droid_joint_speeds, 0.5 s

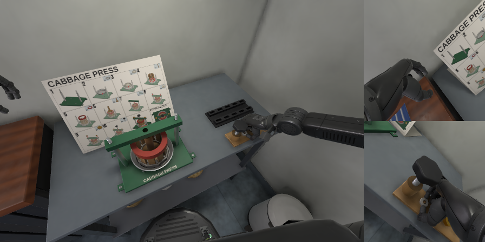R joints 87 80 -117 109 66 -23 16, 417 -355 8, 2 1 -100, 90 44 2, 11, tips 17 27 106, 18 64 108, 6 44 74, -10 40 66, -21 39 60. L joints 110 79 -95 100 80 -68 26, 488 448 258, 0 -1 -100, -100 -7 0, 45, tips 16 -17 125, 24 -77 126, 7 -77 126, -10 -40 66, -22 -39 59. Torso joints 290. Base. Head -9 49. Camera 88 -12 574, 62 -10 -78, -16 -99 1

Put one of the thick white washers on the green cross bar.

[0.00, 0.00, 0.00, 0.00, 0.00, 0.00, 0.00, 1.00, 0.001, 0.007, -0.001, 0.001, -0.008, -0.004, 0.000, 0.000, -0.011, 0.000, 0.000, -0.008, 0.002, 0.002, -0.009, 0.00, 0.00, 0.00, 0.00, 0.00, 0.00, 0.00, 0.53, 0.000, 0.000, 0.000, 0.000, 0.000, 0.000, 0.000, 0.000, 0.000, 0.000, 0.000, 0.000, 0.000, 0.000, 0.000, 0.000, 0.000, 0.000, 0.000, 0.00, 0.00]
